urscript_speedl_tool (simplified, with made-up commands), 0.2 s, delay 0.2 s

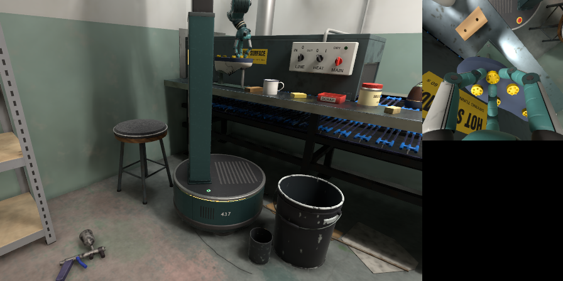R 191 27 1588, 0 100 0, -87 0 48, 27, tips 0 -22 152, 19 11 152, -19 11 151. Base. Camera 910, 1 35 94, 100 -3 0

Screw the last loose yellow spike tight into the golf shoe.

speedl(in_tool([-0.002, 0.000, -0.004, -0.01, 0.00, -0.88]), a=5)
rq_move(201)
set_thumb([0.000, -0.005, 0.000])
set_index([0.000, 0.000, 0.000])
set_middle([-0.006, 0.005, 0.004])
set_base([0.000, 0.000, 0.00])
